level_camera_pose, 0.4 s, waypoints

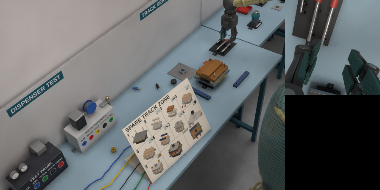R 363 1306 1728, 0 100 -1, 78 0 -63, 50. Base. Camera 1440, -8 70 71, 99 11 0
R591826682500600499578500437050 B500500500

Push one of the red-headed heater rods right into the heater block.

R604832706500600501579500438050
